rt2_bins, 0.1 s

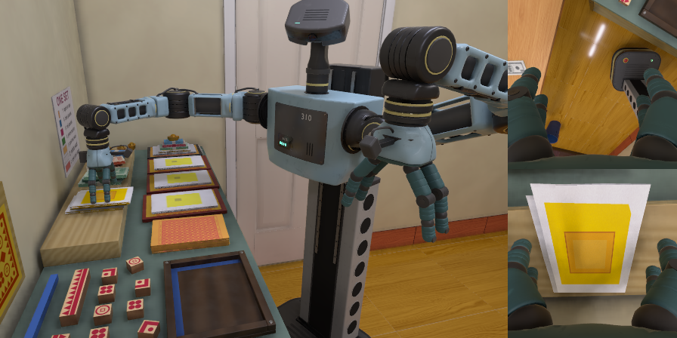R 550 -363 43, 0 0 -100, 43 90 0, 112, tips 19 -75 127, 19 78 124, -19 76 126, -19 -77 124. L 367 435 235, 0 0 -100, 0 -100 0, 112, tips 19 66 131, 19 -66 131, -19 -66 131, -19 66 131. Base. Camera 829 676 472, -60 -73 -34, -78 63 1

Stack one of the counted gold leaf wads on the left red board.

0 128 128 126 128 128 128 0 128 128 128 128 128 128 128 128 128 128 129 129 128 128 128 128 128 128 0 128 128 128 128 128 128 128 128 128 128 128 128 128 128 128
